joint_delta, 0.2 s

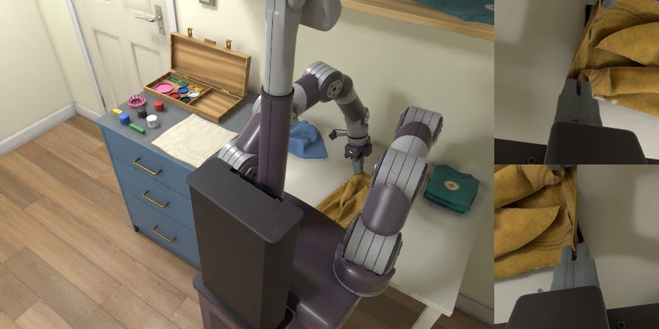R joints -11 36 36 67 19 36 -95, 526 -51 826, 6 21 -98, 100 1 7, 3. L joints -12 42 23 76 20 33 -94, 528 48 828, 7 -21 -98, -100 -1 -7, 2. Torso joints 663. Base. Camera -465 -302 1751, 55 49 -68, 67 -74 0

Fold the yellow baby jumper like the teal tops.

R492437525554500468502498 L494441523555513467488499 B500500500
